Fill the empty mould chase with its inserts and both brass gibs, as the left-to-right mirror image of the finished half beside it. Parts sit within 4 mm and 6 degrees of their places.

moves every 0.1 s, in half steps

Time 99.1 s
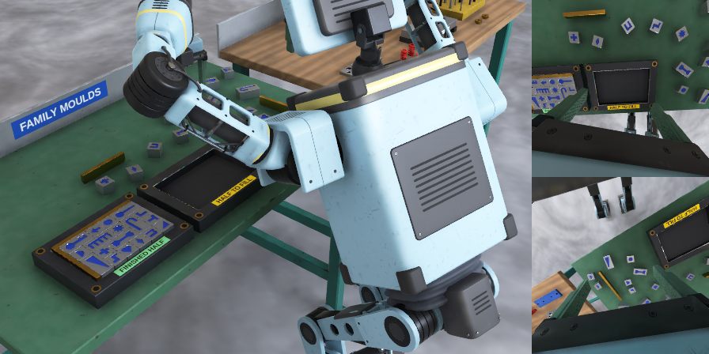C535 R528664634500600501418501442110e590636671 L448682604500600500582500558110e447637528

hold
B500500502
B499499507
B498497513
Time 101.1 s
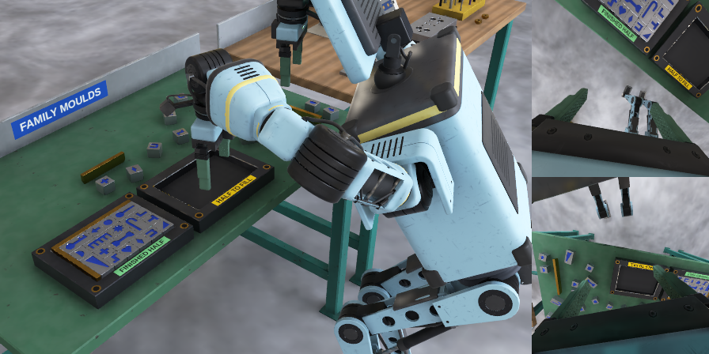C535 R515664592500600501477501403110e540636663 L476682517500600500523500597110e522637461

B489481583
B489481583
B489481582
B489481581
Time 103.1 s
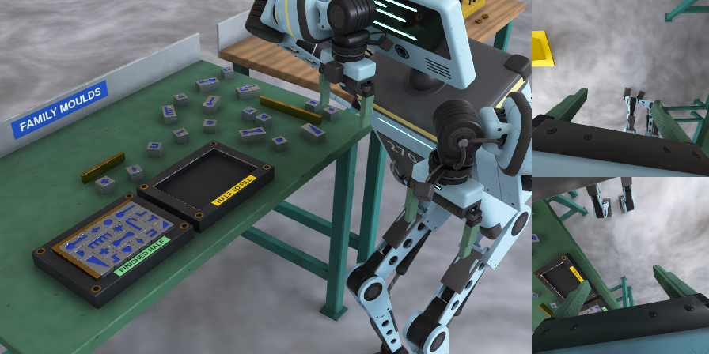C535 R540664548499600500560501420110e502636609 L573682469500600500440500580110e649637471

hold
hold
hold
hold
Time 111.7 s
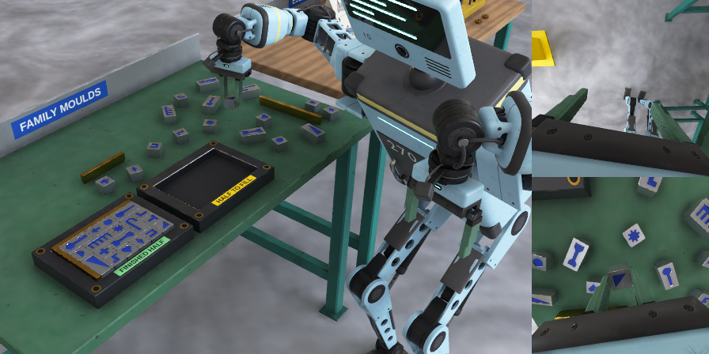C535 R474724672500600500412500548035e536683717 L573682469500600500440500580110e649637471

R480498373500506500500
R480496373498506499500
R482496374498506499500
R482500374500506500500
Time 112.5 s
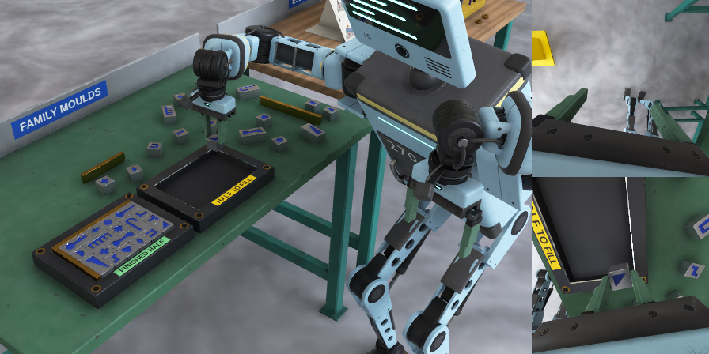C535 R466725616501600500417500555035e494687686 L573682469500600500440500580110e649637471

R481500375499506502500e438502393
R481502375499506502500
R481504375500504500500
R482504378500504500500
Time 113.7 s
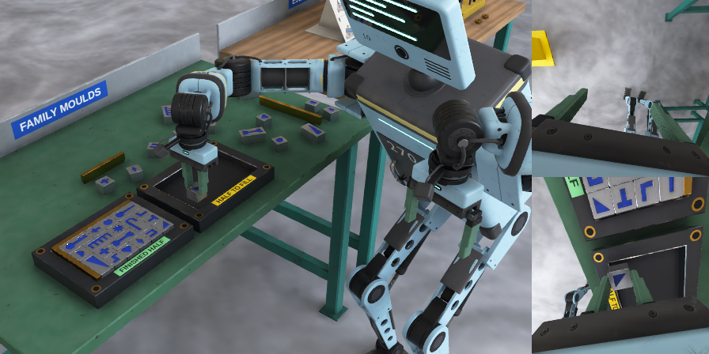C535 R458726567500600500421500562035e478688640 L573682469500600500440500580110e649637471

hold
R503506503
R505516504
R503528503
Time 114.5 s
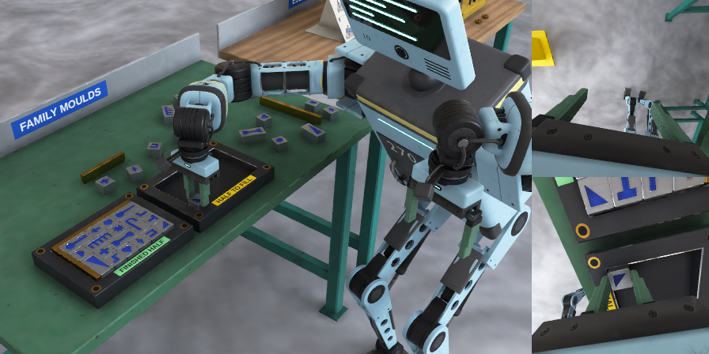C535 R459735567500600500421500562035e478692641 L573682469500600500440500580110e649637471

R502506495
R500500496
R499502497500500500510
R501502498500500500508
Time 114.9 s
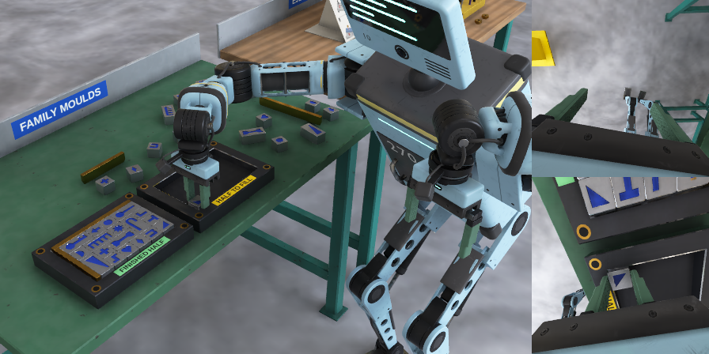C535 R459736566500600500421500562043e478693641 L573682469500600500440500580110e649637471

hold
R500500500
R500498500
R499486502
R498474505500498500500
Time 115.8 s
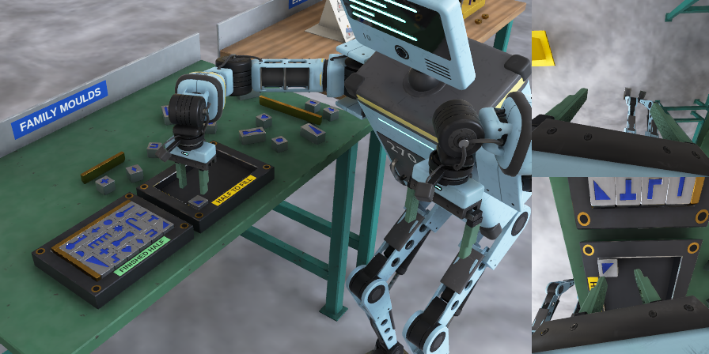C535 R456730572500600500410500544048e479689647 L573682469500600500440500580110e649637471

R449494593500420500500
R447500599501418498500
R446502601501418498500
R448504602500418500500
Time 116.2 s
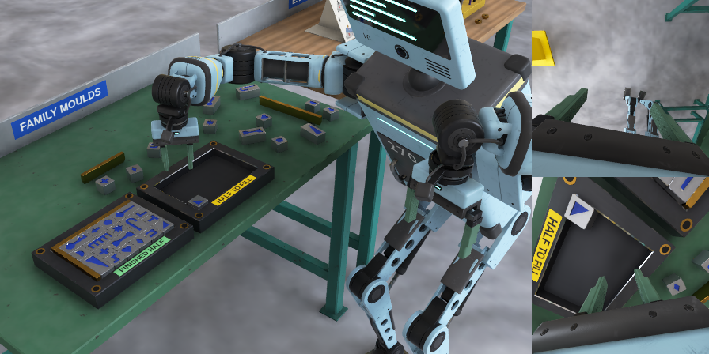C535 R445728593500600500401500484048e482689662 L573682469500600500440500580110e649637471

R449506600500418500500
R448506595500420500500
R448508595500422500500
R450510596502422501500
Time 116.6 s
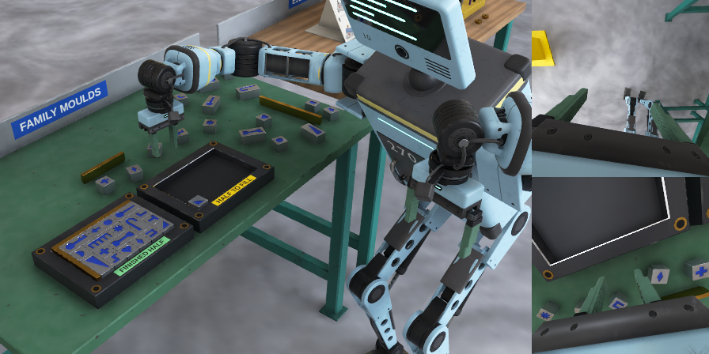C535 R432730617501600499433500425048e485689672 L573682469500600500440500580110e649637471

R454510587502422501500
R461508572500424500500
R471508555500438500500
R481506537502454501500
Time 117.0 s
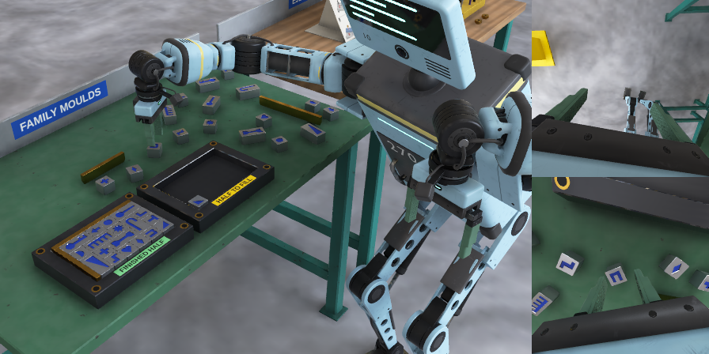C535 R423732633501600499481499402048e487689676 L573682469500600500440500580110e649637471

R489502519502474501500
hold
hold
R501514498499500502500e502496505
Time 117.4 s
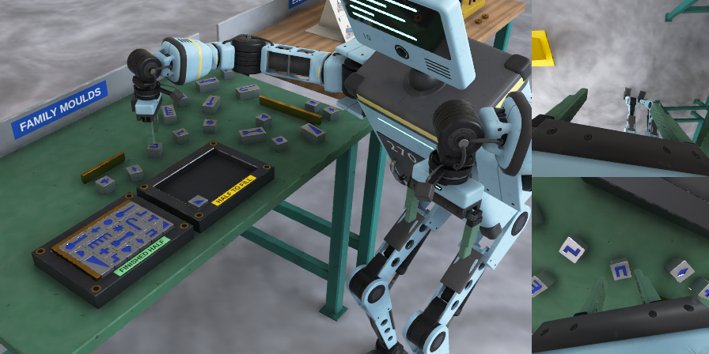C535 R422732636500600500493500400048e487689676 L573682469500600500440500580110e649637471

R503528499
R502534501
R500532500
R500522500500498500500
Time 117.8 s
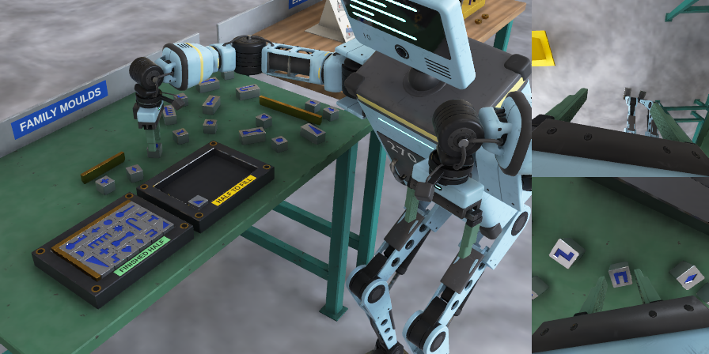C535 R422739636500600499493499400048e488690677 L573682469500600500440500580110e649637471

R500512500500498500460
R500504500500500500460
R500500500500500500460
hold
R500496500
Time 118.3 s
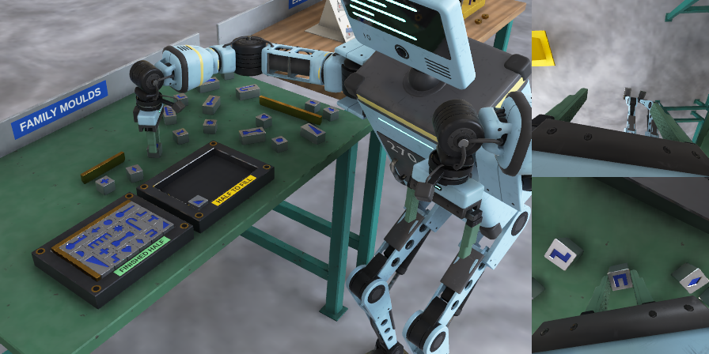C535 R422741636500600500494499400035e488690677 L573682469500600500440500580110e649637471

R500484500
R501466498500504500500
R507444490500520500500
R513430480500538500500
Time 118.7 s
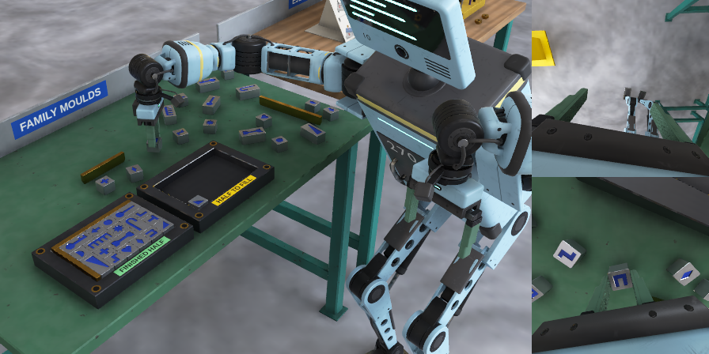C535 R423734635500600500487500401035e488689677 L573682469500600500440500580110e649637471

R529440454500558500500
R547458429500572500500
R557476418500576500500
R558488414497578501500
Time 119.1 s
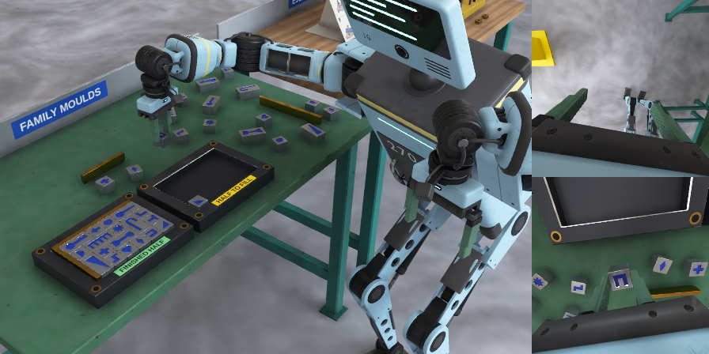C535 R432724622499600500441500419035e486687674 L573682469500600500440500580110e649637471

R559494412497580501500e490498478
R559496412498580499500e487494470
R558498414498578499500
R558500414500578500500
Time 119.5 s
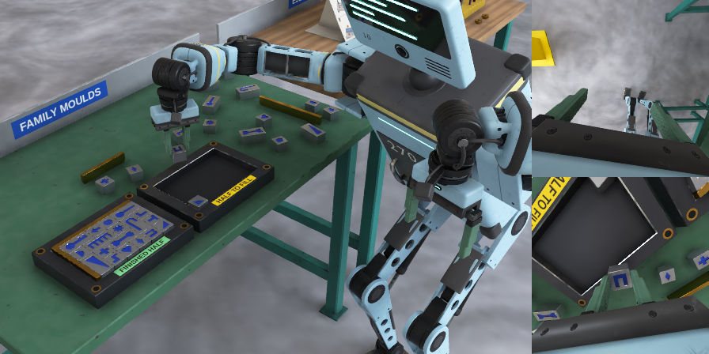C535 R443724605499600499408499460035e484687668 L573682469500600500440500580110e649637471

R559502412500580500500
R562502411498582499500
R557504418498580499500
R550506428500578500500e489498451
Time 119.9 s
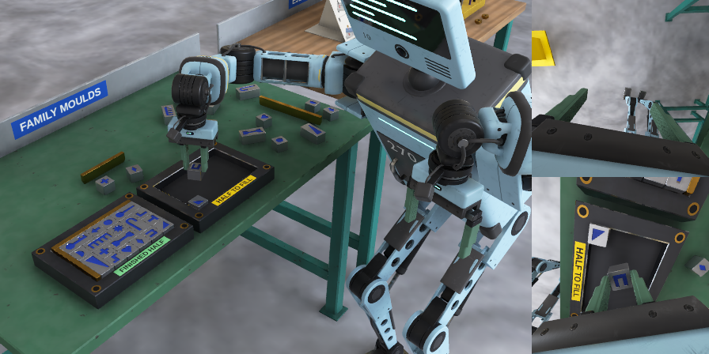C535 R458724584499600500404500527035e480688656 L573682469500600500440500580110e649637471

R539504443500566500500
R526500461498550499500
R515500481498530499500
hold
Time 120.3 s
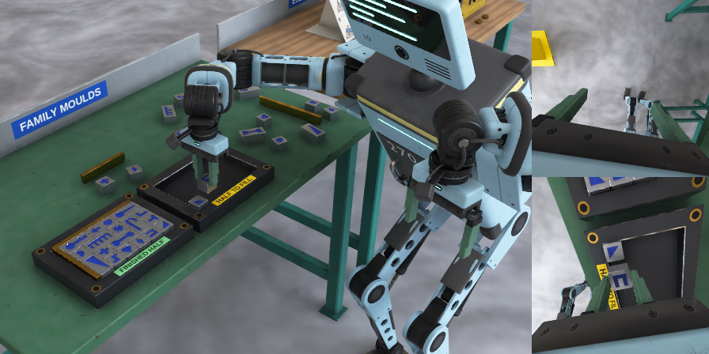C535 R464725575500600499420500560035e479688649 L573682469500600500440500580110e649637471

R500498500500502500500
R500498500
hold
R500506500
R499516502
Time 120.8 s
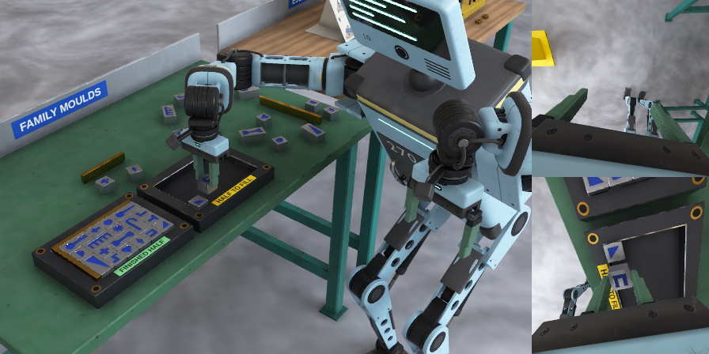C535 R464726574500600499421500562035e479688649 L573682469500600500440500580110e649637471

R499526502
R500534500
R501534498
R502526496
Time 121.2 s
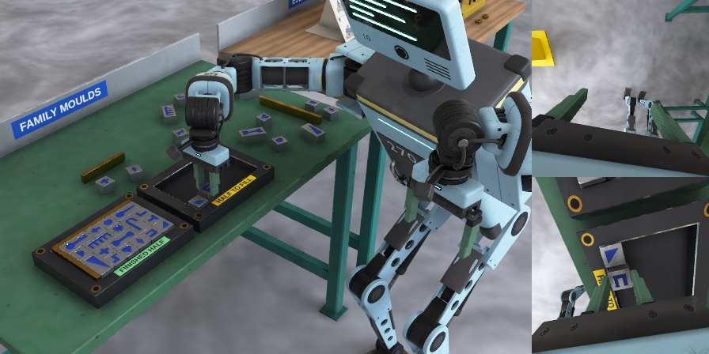C535 R464733574500600499421500562035e479691650 L573682469500600500440500580110e649637471

R502516495
R501510492
hold
R501500498500500500510
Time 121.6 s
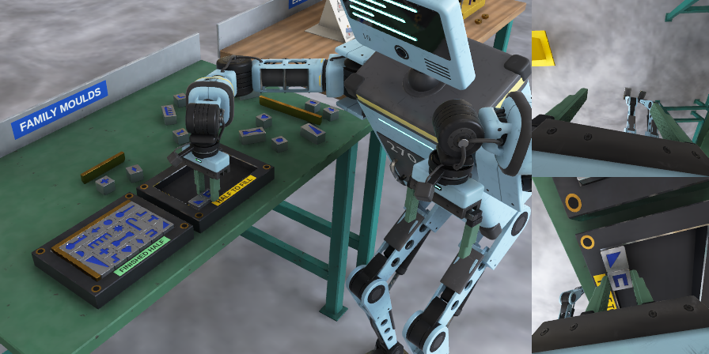C535 R464736573500600500421500562035e479692649 L573682469500600500440500580110e649637471

R501500498500500500508
hold
R500492500
R499480502
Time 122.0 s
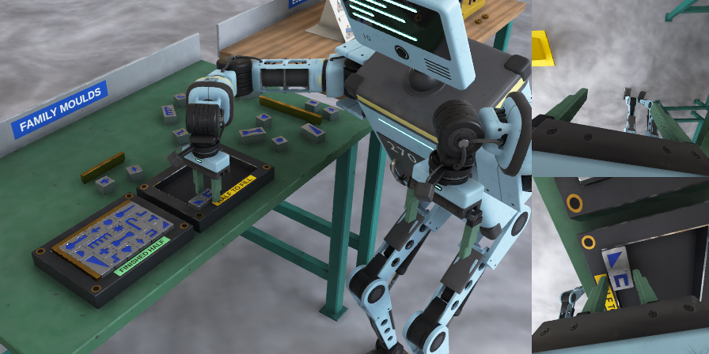C535 R464736573500600500421500562043e479692649 L573682469500600500440500580110e649637471

R500472515500506500500
R500472533500516500505
R501478557500526500500
R500486583500532500500
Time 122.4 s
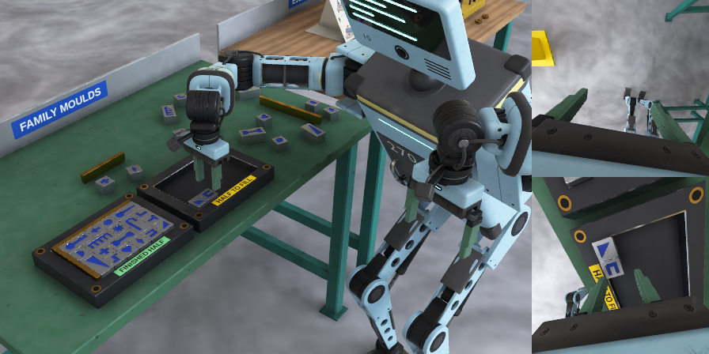C535 R465730580500600500429500570048e480690655 L573682469500600500440500580110e649637471

R501492606500536500500
R501496619500538500500e540490610
R503498626501540498500e551488611
R502498628501540498500
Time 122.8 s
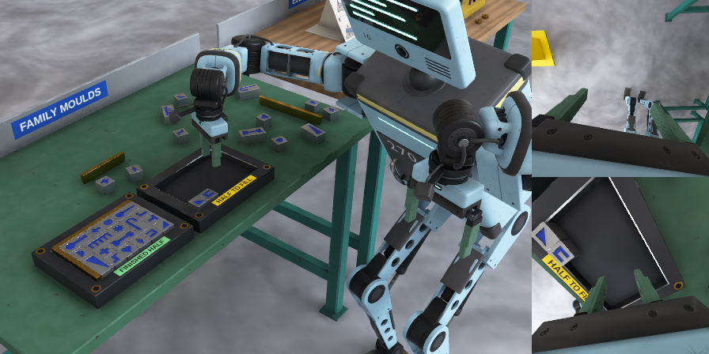C535 R465729606499600499452500588048e489688678 L573682469500600500440500580110e649637471

R502500628500538500500
R502500628500538500500
R502498628501538498500
R502500628501538498500e582490576
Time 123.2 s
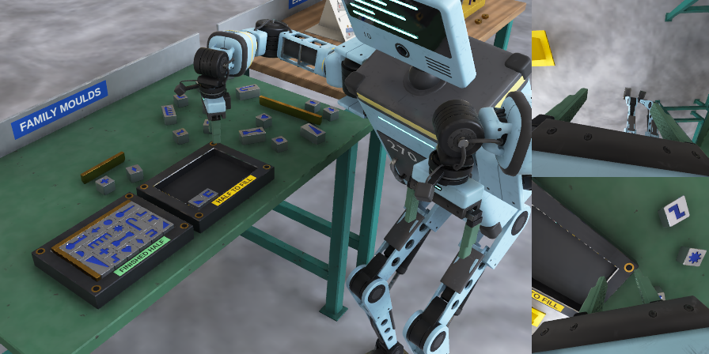C535 R465729634500600499480501598048e506685700 L573682469500600500440500580110e649637471

R502502628500538500500e584494566
R502500628502538501500e583492555
R502500628502538501500e582494548
R502502628500538500500
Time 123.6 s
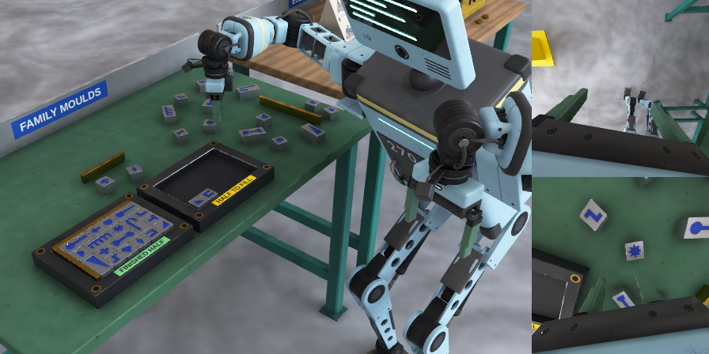C535 R466729662499600499509501600048e524684713 L573682469500600500440500580110e649637471

R499504629500538500500
R501504630503540499500
R504502629503540499500e554494517
R504504629500538500500e543498513
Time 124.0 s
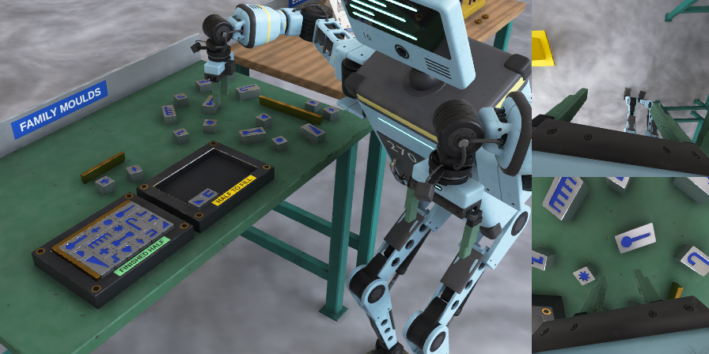C535 R466730691500600499539501592048e538682718 L573682469500600500440500580110e649637471

R502504628500538500500e535502509
R502504628502538501500e522500505
R503506626502538501500e512498503
R503506626502538501500e502500501
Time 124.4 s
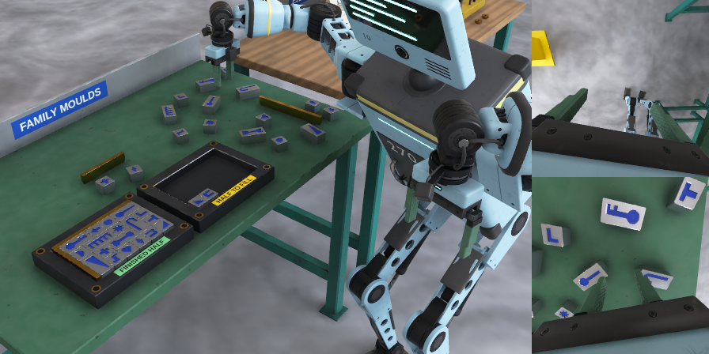C535 R466731719500600499564501577048e544682719 L573682469500600500440500580110e649637471

R500504627502538501500e488500497
R500506627502538501500e472502494
R500506612502538501500
R500504592503536499500
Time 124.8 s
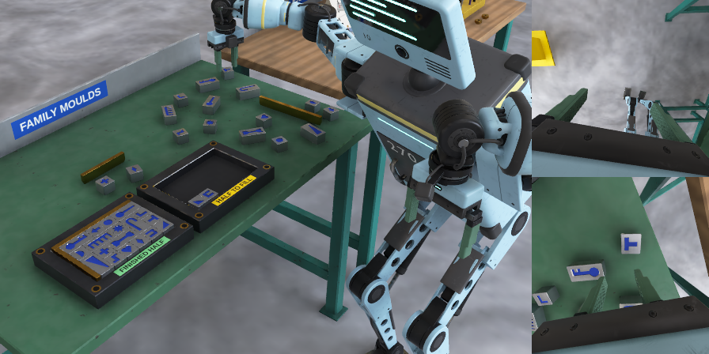C535 R467732746499600499584502555048e539682718 L573682469500600500440500580110e649637471

R498502567503530499500
R498502543502522501500
R498502523502514501500
hold
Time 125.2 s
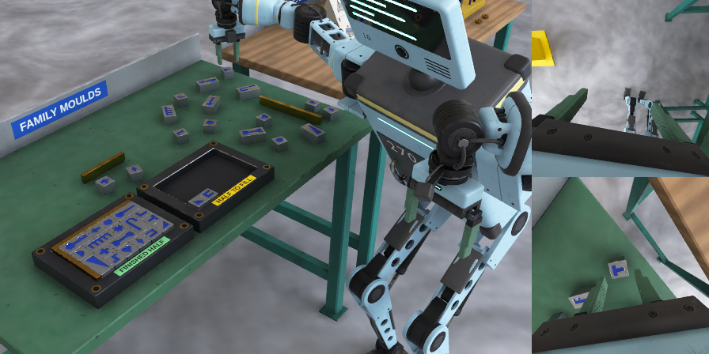C535 R467733757499600499592501539048e532682716 L573682469500600500440500580110e649637471

hold
R498500499
hold
R497510501
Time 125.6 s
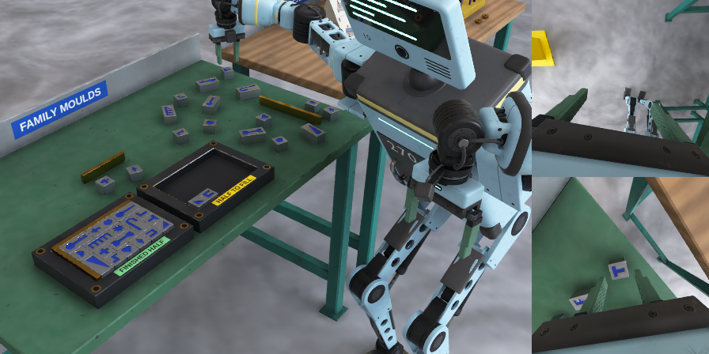C535 R467733757499600500592501539048e532682716 L573682469500600500440500580110e649637471

R495524502
R495532502
R497534501500498500500
R498526499
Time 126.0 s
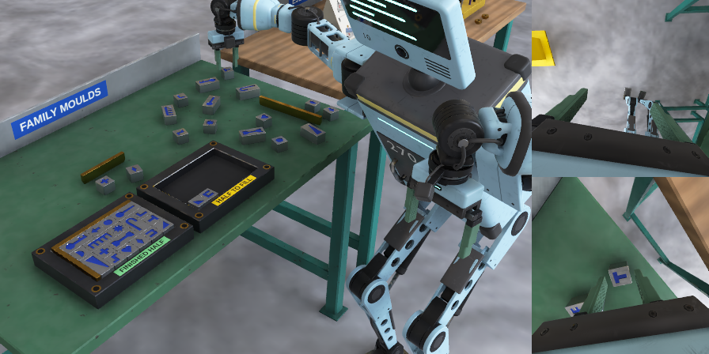C535 R466739758499600500592501539048e531684715 L573682469500600500440500580110e649637471

R500514500499500502460
R500506500499500502460
R500502500500500500460
hold
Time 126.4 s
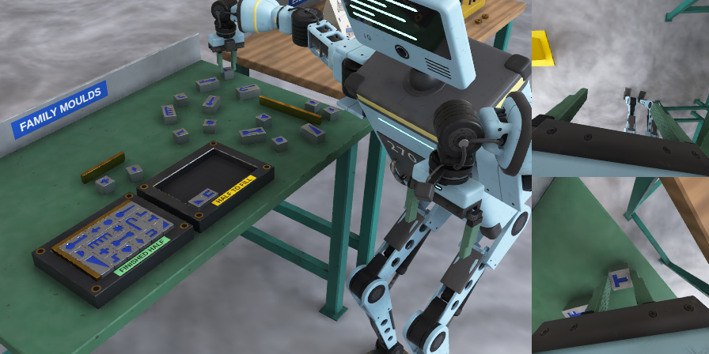C535 R466741758499600499592501539035e531685715 L573682469500600500440500580110e649637471

hold
R500492500
R500476500
R500452496e502494501
R499432487500496500500
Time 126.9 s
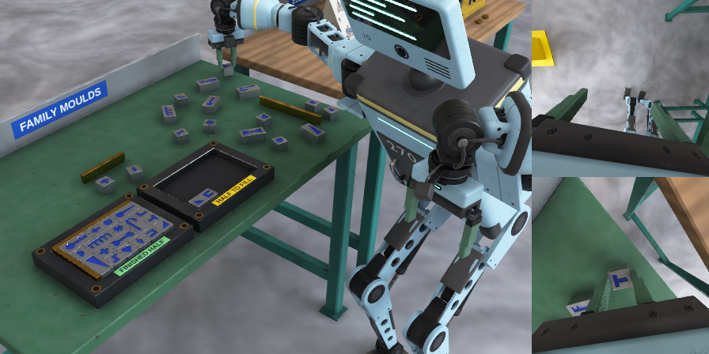C535 R466738758499600499592501539035e531684716 L573682469500600500440500580110e649637471

R497434459500494500500
R493454422500494500500
R490472395500492500500
R491484380498490499500
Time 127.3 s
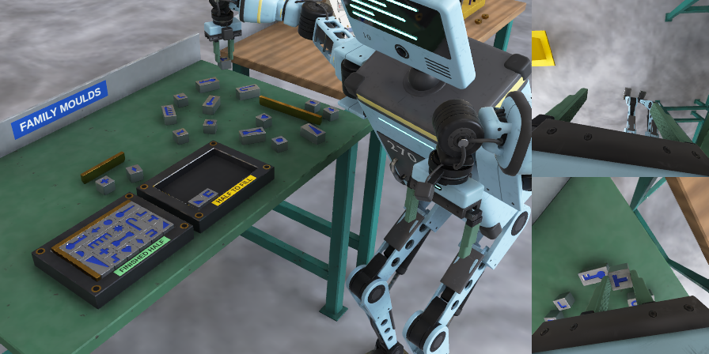C535 R464725742499600500590501544035e538680718 L573682469500600500440500580110e649637471

R490492371498490499500e515504505
R489496368497492501500e505510502
R487498367497492501500e492506499
R489498368498490499500e476504494
